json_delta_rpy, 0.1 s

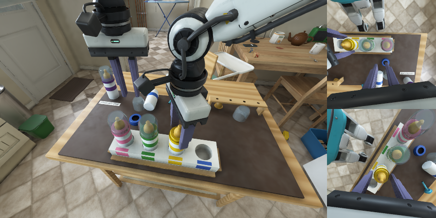R 360 -44 992, 0 0 -100, 97 26 0, 66. L 460 100 1067, 1 0 -100, 0 100 0, 28. Base. Head 0 46. Camera 151 0 1310, 70 0 -72, 0 -100 0

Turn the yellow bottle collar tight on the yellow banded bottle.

{"right": {"position": {"x": 0.0, "y": 0.0, "z": 5.0}, "rotation": {"roll": 0.0, "pitch": 0.0, "yaw": 0.5}}}
